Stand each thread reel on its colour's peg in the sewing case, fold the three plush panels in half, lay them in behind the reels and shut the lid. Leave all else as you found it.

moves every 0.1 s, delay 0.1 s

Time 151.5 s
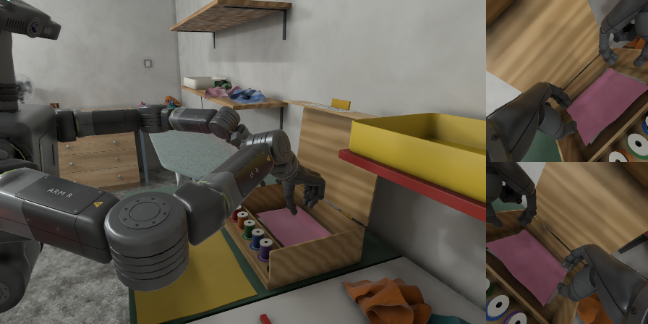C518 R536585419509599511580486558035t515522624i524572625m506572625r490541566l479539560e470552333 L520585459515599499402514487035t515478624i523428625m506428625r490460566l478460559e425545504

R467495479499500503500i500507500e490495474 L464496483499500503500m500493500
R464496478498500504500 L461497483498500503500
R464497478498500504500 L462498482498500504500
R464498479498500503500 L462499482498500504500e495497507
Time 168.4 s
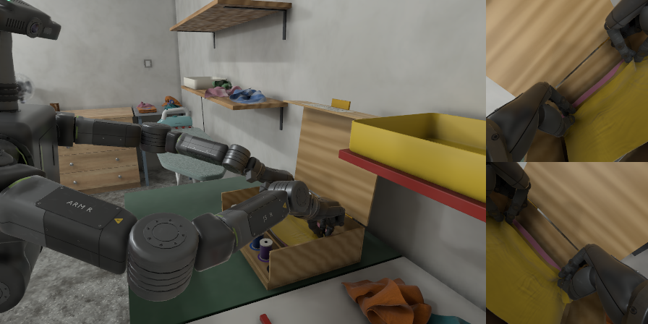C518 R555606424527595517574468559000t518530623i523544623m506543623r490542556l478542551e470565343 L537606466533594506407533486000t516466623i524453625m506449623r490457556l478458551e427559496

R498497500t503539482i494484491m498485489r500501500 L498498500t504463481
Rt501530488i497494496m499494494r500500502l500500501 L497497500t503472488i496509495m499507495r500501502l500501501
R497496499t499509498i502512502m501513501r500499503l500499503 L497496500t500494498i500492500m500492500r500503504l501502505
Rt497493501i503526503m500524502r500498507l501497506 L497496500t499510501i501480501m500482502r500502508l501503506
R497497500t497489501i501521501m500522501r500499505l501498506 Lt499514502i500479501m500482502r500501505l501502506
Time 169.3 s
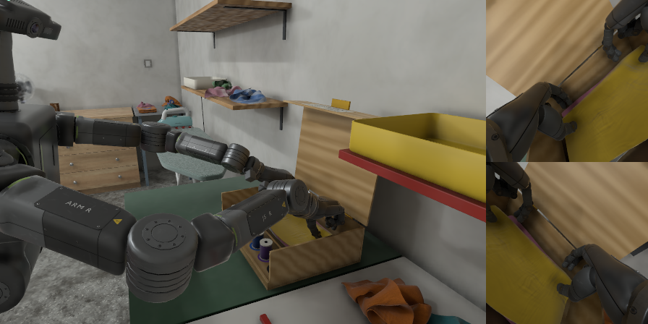C518 R554605424527595517574468559036t515522625i523572625m506573625r490541563l479539558e470565343 L536605466533594506407533486036t515479624i524428625m506428626r490459564l479461558e427559497

Lt500499500
Rm500499500r500499501
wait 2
R497492500 L497492500499500500500
R496484499500500501500 L495485499499500501500
R493477498499500502500 L493478499499500502500e500485505
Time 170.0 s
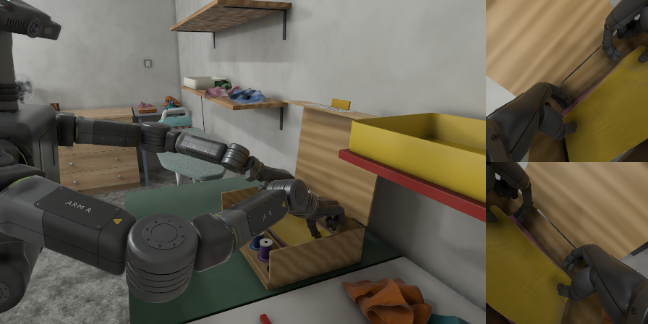C518 R554605424527595517574468559035t515522624i524572625m506572626r490540566l478539560e470565342 L536605466533594506407533486034t515478625i524429626m506428626r490459566l479461560e427559497

R490475497499500504500 L491475497499500504500
R488475496498500505500e502484495 L488474496498500505500
R487476495498500505500 L486476495497500505500
R485477494497500505500 L484477495497500505500
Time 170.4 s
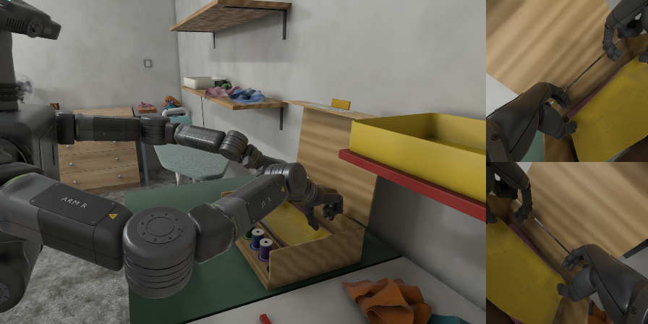C518 R551596422523596516575472559035t515522624i524572625m506572626r490540566l478539560e471560340 L533596465528596504405529485034t515478625i524429626m506428626r490459566l479461560e427553500

R482479494497500506500 L483479493497500506500
R480479492497500506500 L481479492497500506500
R479482492497500506500 L479481491498500506500
R482485493498500505500 L481485493498500505500
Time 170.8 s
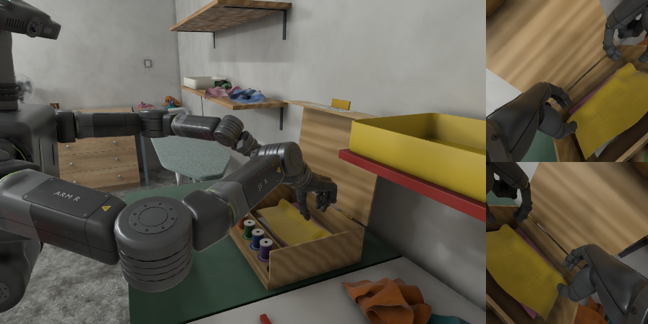C518 R545589420516598513577479560035t515522624i524572625m506572626r490540566l478539560e471555337 L527589463522598501404522484034t515478625i524429626m506428626r490459566l479461560e425548503

R486489495 L486489495499500504500
R491494497499500502500 L492495498499500502500
R496497499
hold
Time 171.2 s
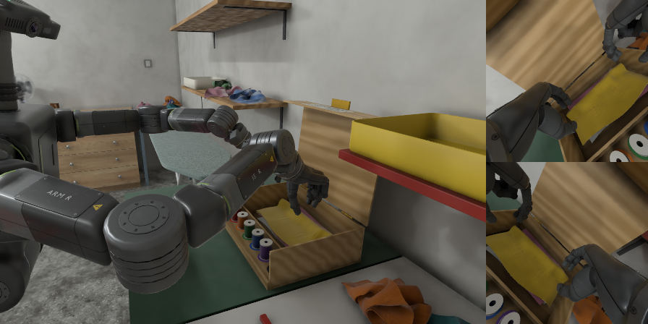C518 R538584417511599511578485560035t515522624i524572625m506572626r490540566l478539560e470553334 L520583460516599499403515484034t515478625i524429626m506428626r490459566l479461560e425545504

hold
hold
R491496498t500502500i500498500m500498500 L488498496500501501500
R482494496500502500500t500504499m500497499 L476498492500502502500e493497511
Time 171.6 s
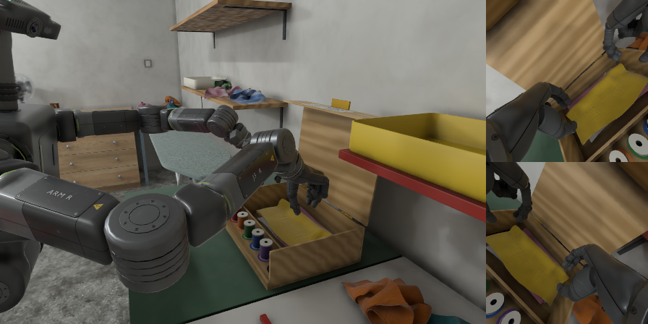C518 R538584417510599511578486560035t515522624i524572625m506572626r490540566l478539560e470553334 L520584460516599498402515484034t515478625i524429626m506428626r490459566l479461560e425545505

R473491494499504499500t500501500m500499500 L464498490500503502500e489497517
R468489494499504499500 L457498490500504503500e486498520
R467488494499504500500 L455499491499504504500e485499520
R469488494499504500500 L456500494499504504500e485499519
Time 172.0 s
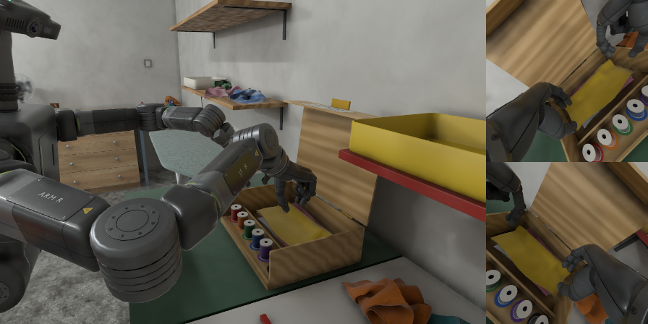C518 R529581415511599510581485557031t515524624i523570625m506570625r490540566l478539560e468552328 L508583457513599498402513488034t515478625i524429626m506428626r490459566l479461560e421544511

R472486496499504500500 L458500497500504504500
R474485497499504500500 L459500499500505504500
R476484498499504500500 L460500502500505504500
R477484498500504499500e499491497 L461501506500506503500
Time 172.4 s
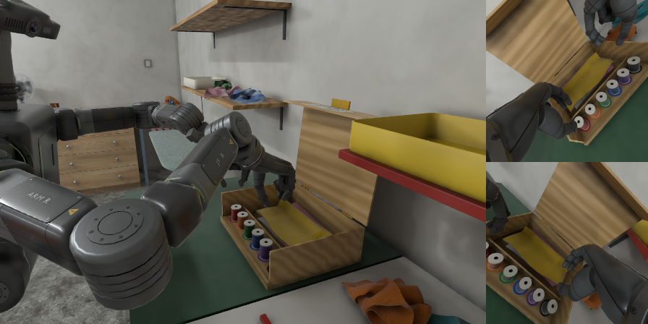C518 R518576414512599508584485553032t515523624i523570625m506570625r490540566l478539560e466550324 L491583455508600497401508493034t515478625i524429626m506428626r490459566l479461560e415544519

R477483500500503499500e500490498 L461503511501506503500
R478482500500503499500 L460505516501507503500
R480481501500503500500 L460508520501507503500e467501525
R481479501500503500500 L460509524501507502500
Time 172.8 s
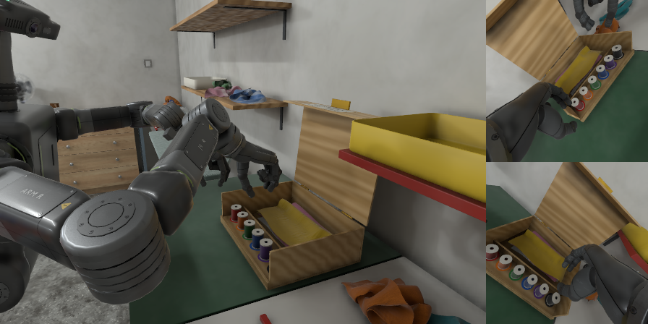C518 R511571414514599508586484549032t515523624i523570625m506570625r490540566l478539560e466547323 L477585459505600498400505500034t515478625i524429626m506428626r490459566l479461560e405545528

R482479503500503499500 L461510527501506502500
R484479503500503499500 L462510529501506503500
R488482503 L470508526501505502500
R492487502500501500500 L479505519501504502500
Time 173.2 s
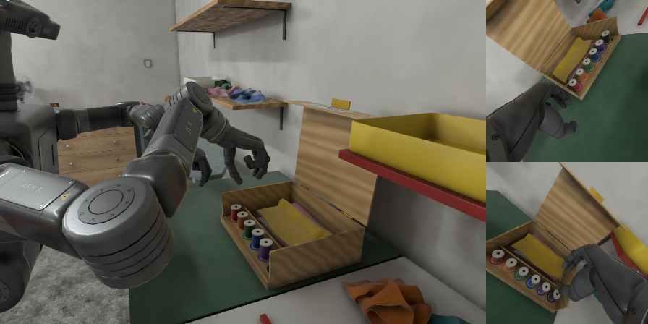C518 R503562414516599507588483544032t515523624i523570625m506570625r490540566l478539560e467543325 L460589471502600499401502511034t515478625i524429626m506428626r490459566l479461560e389547539

R495493501 L489503510500502501500
R498497500
hold
hold
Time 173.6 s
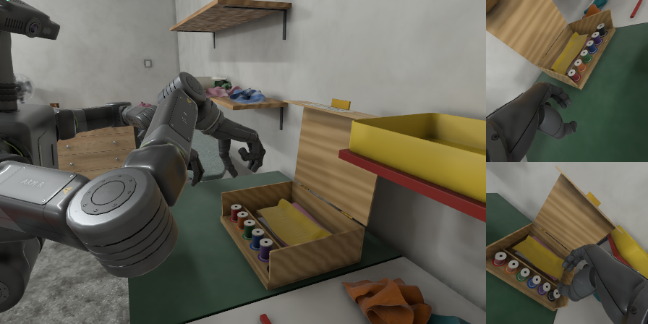C518 R501559415516598507588483543032t515523624i523570625m506570625r490540566l478539560e467542326 L455591476500600500401500514034t515478625i524429626m506428626r490459566l479461560e381547542

hold
hold
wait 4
R499496500 L499496499
R498490499501501499500e500501503 L499490499e500502498
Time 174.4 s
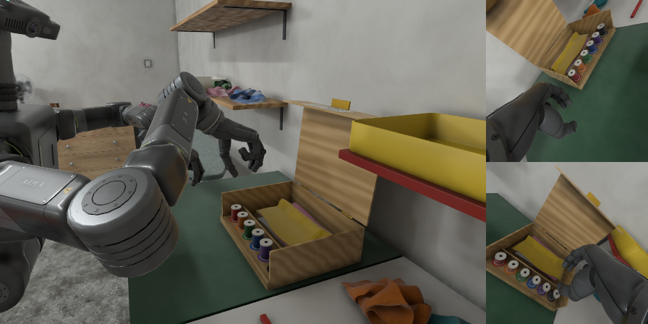C518 R501558415515599507588483544032t515523624i523570625m506570625r490540566l478539560e467542326 L455591476500600500401500514034t515478625i524429626m506428626r490459566l479461560e381547542

R498481499e499500506 L499482499e498502496
R498474499e498496508 L499475500e497498494
R498472500e497491509 L498472500501500499500e498493494
R499475500e497489507 L499475499e498491494
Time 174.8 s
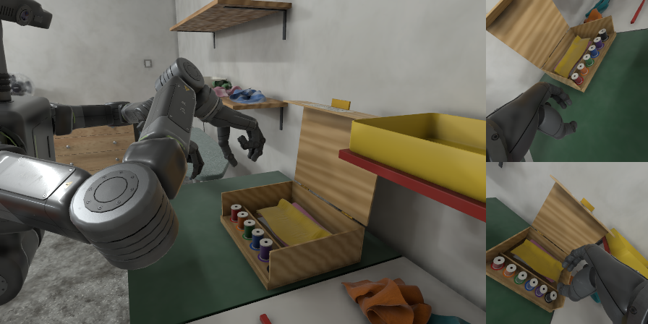C518 R501552415516598508589482543032t515523624i523570625m506570625r490540566l478539560e467541328 L455585476500600500401500514034t515478625i524429626m506428626r490459566l479461560e381547541

R500476500e496487506 L500476500e498489494
R500476500e496486505 L500477500e498487494
R499476500e496486505 L499476500e498487495
R499479500e497487505 L499479499e498488495
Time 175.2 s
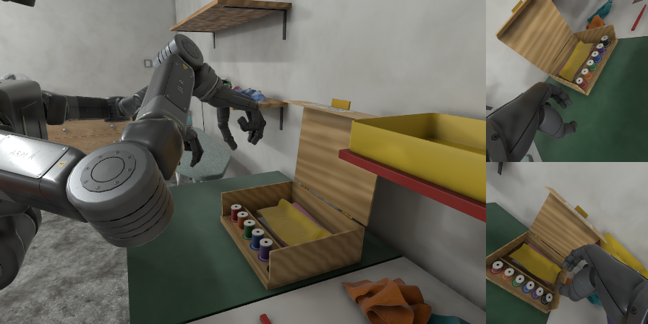C518 R501541415516598508589482543032t515523624i523570625m506570625r490540566l478539560e466536331 L455573476501600500401501514034t515478625i524429626m506428626r490459566l479461560e380543538

R499480500e497488505 L499479500e499489495
R500482500e497489505 L499481500500500501500e499491495
R500483500e497492506 L499483500e499493494
R500487500e496495505 L500487500e498495494
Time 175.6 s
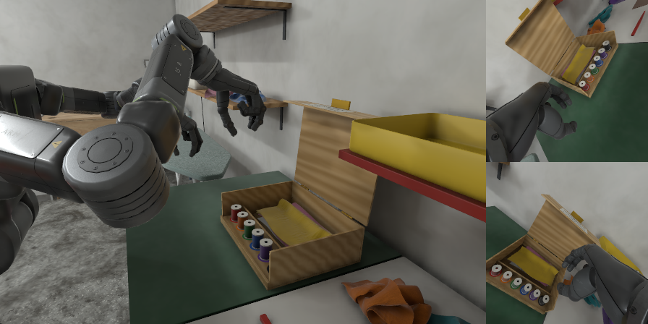C518 R501533415516598508589482543032t515523624i523570625m506570625r490540566l478539560e465531333 L455566476500600500401500514034t515478625i524429626m506428626r490459566l479461560e379538536

Re497501506 L500493500e498502495
Le499505497
hold
R499498499500500500500
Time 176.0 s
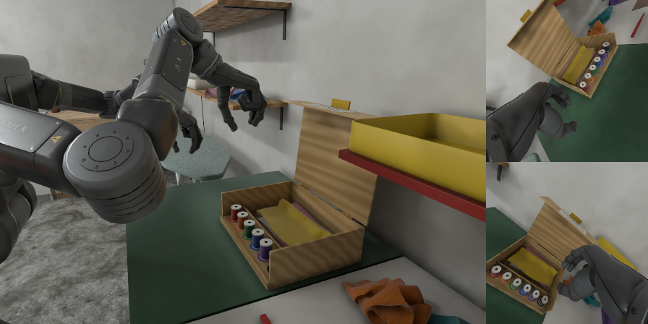C518 R501531415516598508589482543032t515523624i523570625m506570625r490540566l478539560e464530335 L455564476500600500401500514034t515478625i524429626m506428626r490459566l479461560e378538534

hold
hold
B504500500
R499498500 B515500500
B528500500
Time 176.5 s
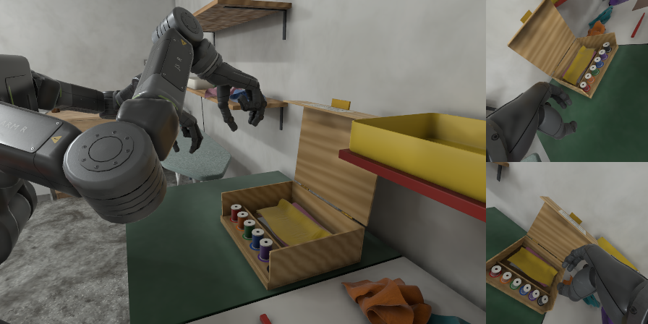C518 R501531415516598508589482543032t515523624i523570625m506570625r490540566l478539560e464530335 L455563476500600500401500514034t515478625i524429626m506428626r490459566l479461560e379538534

B535500500
L506502503499500501500 B533500500
B522500500
L495497498
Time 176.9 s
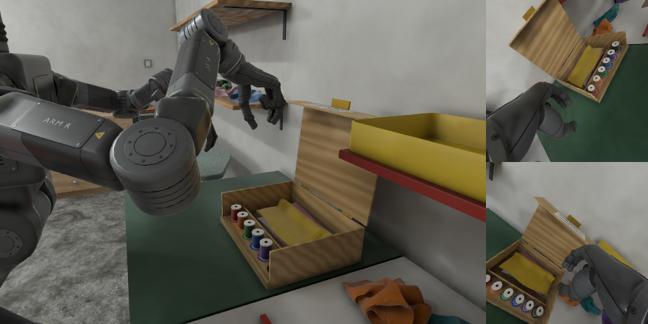C518 R514532421516598508589483543032t515523624i523570625m506570625r490540566l478539560e476530340 L468564481500600500401500514034t515478625i524429626m506428626r490459566l479461560e391538539

hold
hold
hold
hold
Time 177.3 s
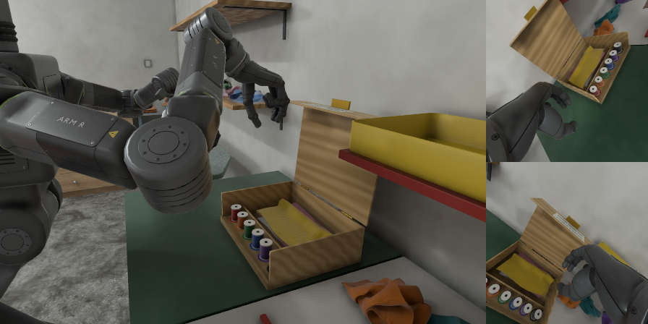C518 R514530420517598508589481543032t515523624i523570625m506570625r490540566l478539560e478530340 L468563481500600500401500514034t515478625i524429626m506428626r490459566l479461560e392538540

hold
hold
hold
hold
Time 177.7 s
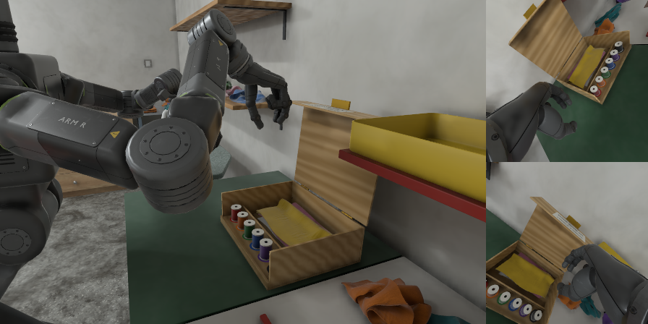C518 R516531421516598508589482543032t515523624i523570625m506570625r490540566l478539560e478530340 L470564482499600500401500514034t515478625i524429626m506428626r490459566l479461560e393538540

hold
hold
R504492505t500501500m500499500
R507484510t501508499i500497500m500496499r500500499l501500499
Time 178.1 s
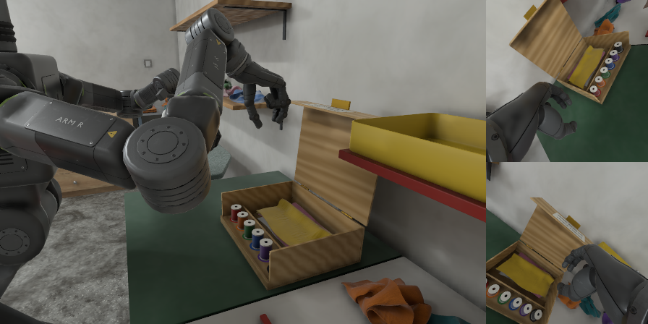C518 R515531421516598508589482543032t515523624i523570625m506570625r490540566l478539560e478530340 L469563482500600500401500514034t515478625i524429626m506428626r490459566l479461560e393538540

R511477515500501500500t500502500i500499500m500497500r500500501l501500500
R514474517t500506499i500497500m500497499r501500500
R518475519t501515496i499492498m500492497r500501498l500500498
R520478519500501500500t500501500i500499500m500499500r500501500l499500500
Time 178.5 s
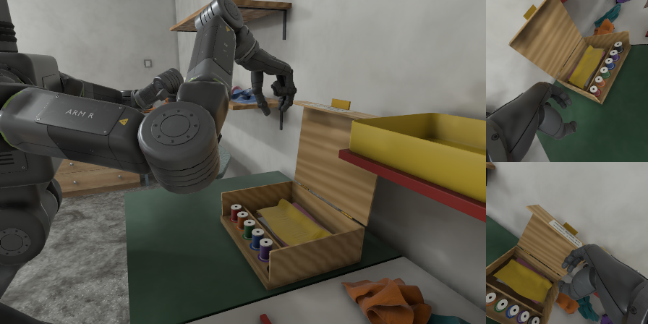C518 R519525425516598508589482542025t515527624i523568625m506567625r490540566l479539559e481525348 L469563482500600500401500514034t515478625i524429626m506428626r490459566l479461560e393538540

R521484519t500494501m500503501r500500501l500500501
R523487519500501499500t499491502
R525490519500501499500
R527491519500502499500
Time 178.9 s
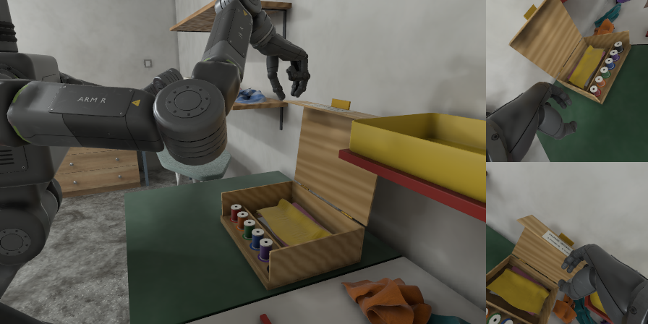C518 R529517433515599507590483541023t515528624i523566625m506566625r490540566l479539560e483519358 L469563482500600500401500514034t515478625i524429626m506428626r490459566l479461560e393538540

R529493520
R530494520501502499500
R530496519
R530497517
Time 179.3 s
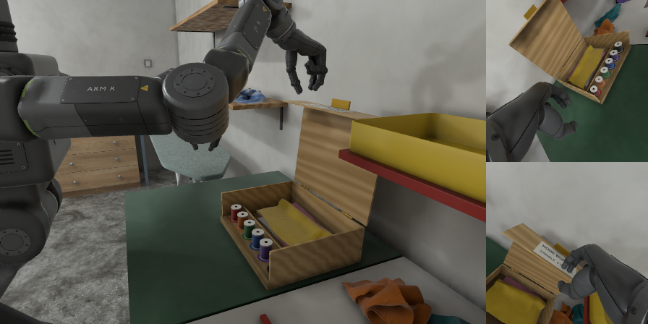C518 R541514441515599507590483539025t515527624i523567625m506567625r490540566l479539560e483514369 L469563482500600500401500514034t515478625i524429626m506428626r490459566l479461560e393538540

R530499516501501498500
R530501516
R531504516
R530505515500500499500
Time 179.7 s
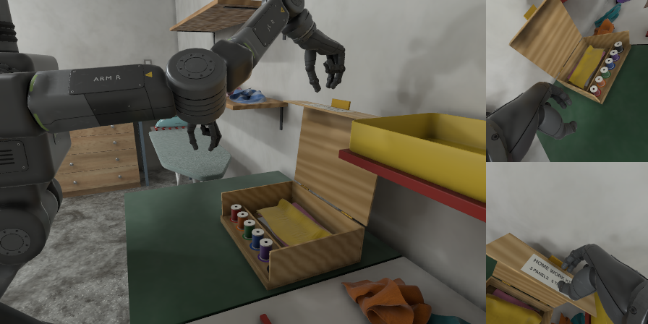C518 R554514448516598507591482538025t515527624i523567625m506567625r490540566l479539560e481508380 L469563482500600500401500514034t515478625i524429626m506428626r490459566l479461560e393538540

R524505512
R517503508
R508501503
hold
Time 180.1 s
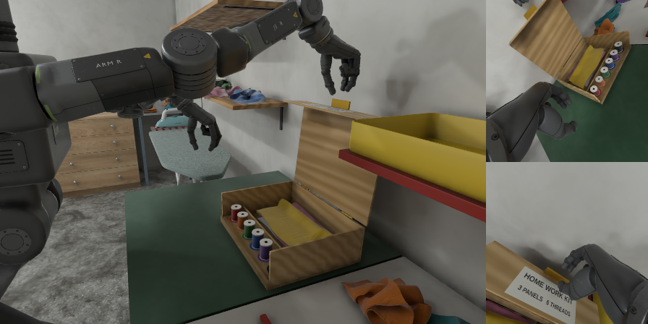C518 R565516453516598507591483538025t515527624i523567625m506567625r490540566l479539560e476499395 L469563482500600500401500514034t515478625i524429626m506428626r490459566l479461560e393538540

R500499498
hold
hold
hold
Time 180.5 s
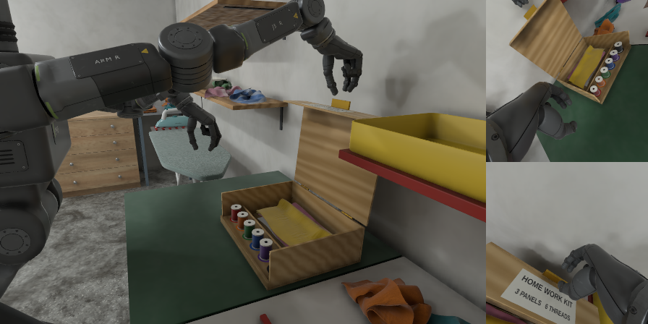C518 R566517453517598507591482538025t515527624i523567625m506567625r490540566l479539560e474498397 L469563482500600500401500514034t515478625i524429626m506428626r490459566l479461560e393538540

hold
hold
R499499497
R499500496
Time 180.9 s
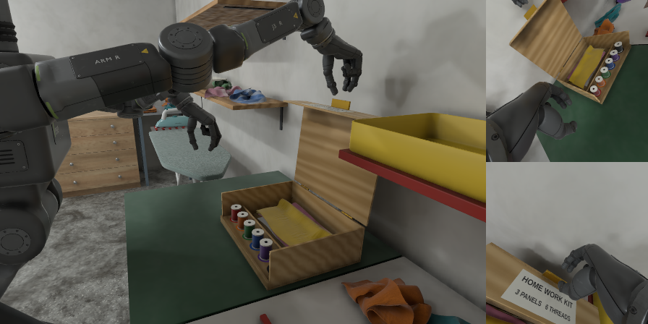C518 R566516453517598507591482538025t515527624i523567625m506567625r490540566l479539560e474498397 L469563482500600500401500514034t515478625i524429626m506428626r490459566l479461560e393538540

hold
hold
R498498498
hold
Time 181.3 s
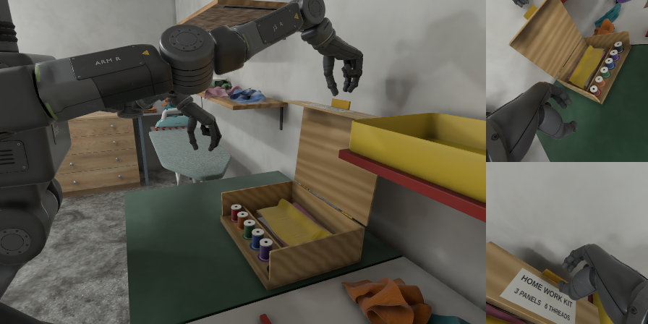C518 R566517453517598507591482538025t515527624i523567625m506567625r490540566l479539560e475498396 L469563482500600500401500514034t515478625i524429626m506428626r490459566l479461560e393538540

Rt500502500i500499500m500498500
R499502498t500503500m500499500l500500499
R499504498t500504500m500499500r500500497l500500498
R500505499t500499500i500501500r499500500l500500499
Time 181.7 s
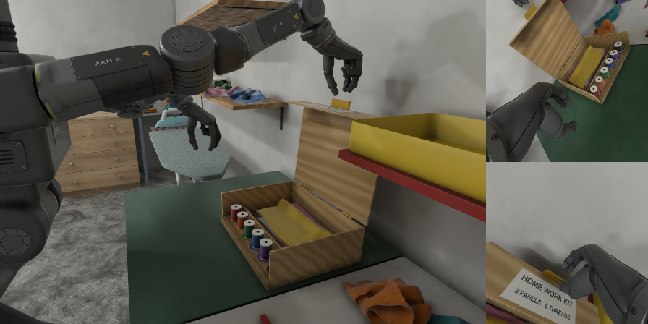C518 R566517453517598507591482538022t515529624i523566625m506566625r490540566l479539560e475499396 L469563482500600500401500514034t515478625i524429626m506428626r490459566l479461560e393538540

R499505499t500503500i500498500m500498500r500500499
R499505500t500499500i500499500m500499500r500500502l500500501
R499506499t500502500r500500501
R499505499t500498500
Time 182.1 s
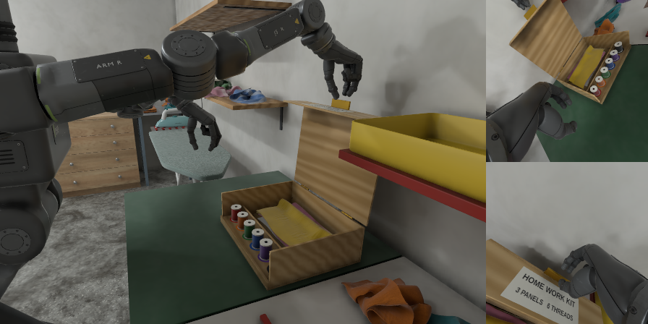C518 R566520453517598507591482538019t515530624i523565625m506565625r490540566l478539559e476501395 L469563482500600500401500514034t515478625i524429626m506428626r490459566l479461560e393538540

R499505498
R499505498
R500505499
R500505499
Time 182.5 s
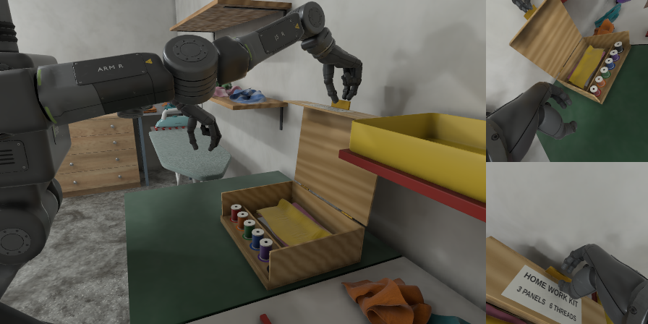C518 R566522453517598507591482538021t515529624i523565625m506565625r490540566l478539560e477503394 L469563482500600500401500514034t515478625i524429626m506428626r490459566l479461560e393538540

R499505499
R499504499
hold
hold
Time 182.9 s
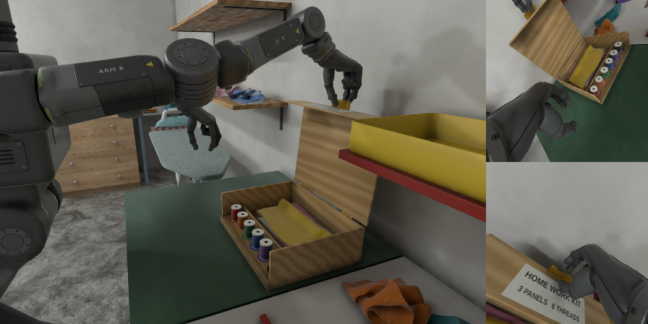C518 R566524453517598507591482538021t515529624i523565625m506565625r490540566l478539560e477504394 L469563482500600500401500514034t515478625i524429626m506428626r490459566l479461560e393538540

hold
Rt500503500i500497500m500497500
R498500498t500502500i500499500m500499500
R497500498t500504500i500499500m500499500r500500498l501500498
R496500497t500499500r500500501l501500500
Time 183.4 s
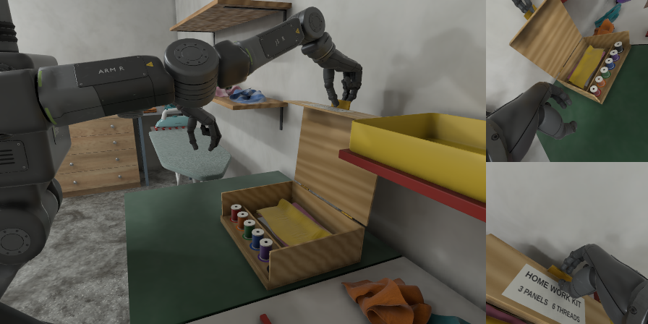C518 R566525453517598507591482538017t515531624i523563625m506563625r490540566l478539559e477504394 L469563482500600500401500514034t515478625i524429626m506428626r490459566l479461560e393538540

R494498496501500499500t500503500i500498500m500498500r500500499l500500499
R492498495t500501500r500500501l500500501
R489498493501500499500t500502500i500499500m500499500e508512480
R486499492501500498500t500503499m500499499r500500498l500500499e509513476
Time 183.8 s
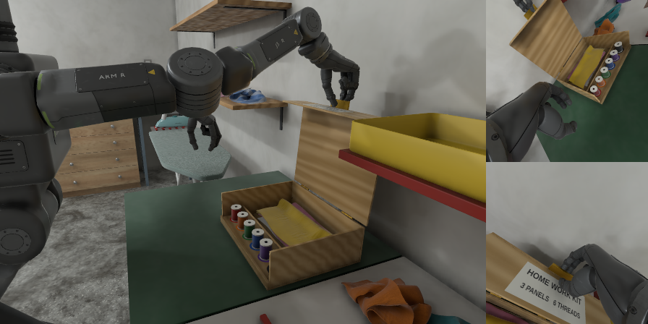C518 R564524452518598508590480538014t515533624i523562625m506562625r490540566l479539559e479508390 L469563482500600500401500514034t515478625i524429626m506428626r490459566l479461560e393538540

R483500491501500498500i500498499m500498499r500500497l501500497
R481500491502500498500t500503499r500500497
R480499490502500497500i500499500r500501498l500501498
R478501489502500497500r500501498
